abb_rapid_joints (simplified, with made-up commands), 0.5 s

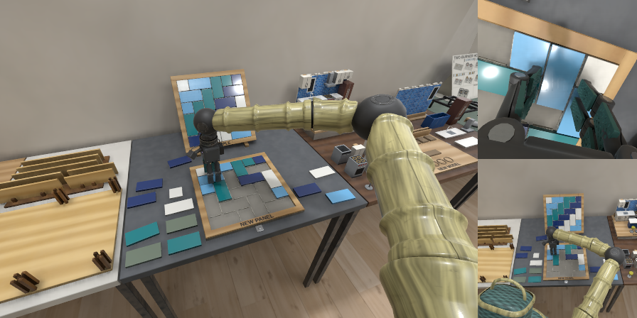R joints 98 31 76 97 -85 -79 -32, 768 -46 46, 0 0 -100, 99 12 0, 56. Torso joints 624. Base. Camera 134 -19 623, 76 -16 -63, -21 -98 0
MoveAbsJ [97.9,30.7,75.6,96.8,-84.7,-78.9,-32.1], v10, fine, tool0;
g_MoveTo 55.7;
Set_torso [623.5];
Set_base [0.0,0.0,0.0];

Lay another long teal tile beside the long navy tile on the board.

MoveAbsJ [98.9,27.6,77.3,100.7,-83.9,-80.2,-27.4], v150, fine, tool0;
